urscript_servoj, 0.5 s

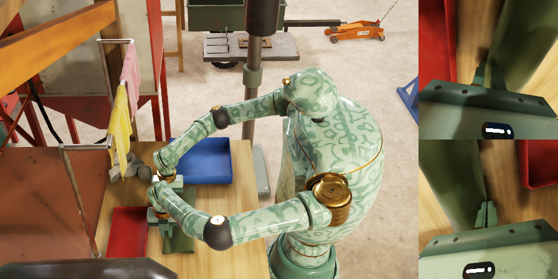R joints 74 13 -75 69 102 -100 -7, 547 -35 16, -1 16 -99, 100 0 -1, 2. L joints 91 18 -105 72 115 -86 -10, 548 101 17, -1 0 -100, -100 0 1, 16. Torso joints 330. Base. Camera 403 972 1235, -1 -75 -66, -100 1 0
servoj([1.2877, 0.2195, -1.3063, 1.1988, 1.7775, -1.7432, -0.1152]) # right
rq_move(251) # right
servoj([1.5969, 0.3134, -1.8270, 1.2639, 2.0142, -1.5093, -0.1682]) # left
rq_move(219) # left
set_torso([0.330])
set_base([0.000, 0.000, 0.0000])

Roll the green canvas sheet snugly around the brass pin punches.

servoj([1.2033, 0.3097, -1.1985, 1.2638, 1.7853, -1.6035, -0.2650]) # right
rq_move(255) # right
servoj([1.6686, 0.3354, -1.8095, 1.3150, 2.0832, -1.5785, -0.1260]) # left
rq_move(177) # left
set_base([0.000, 0.000, -0.0001])
